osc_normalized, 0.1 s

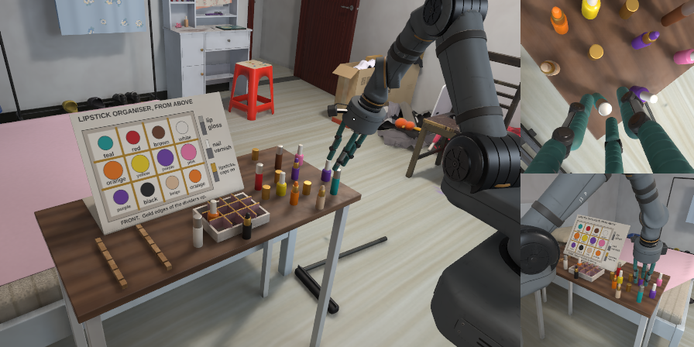R 635 -154 875, 31 6 -95, 94 16 31, 36. Base. Camera -10 655 1375, 68 -55 -48, -60 -80 6

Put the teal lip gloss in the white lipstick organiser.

[-0.003, -0.010, -0.001, -0.001, 0.005, 0.007, 0.44, 0.000, 0.000, 0.000]
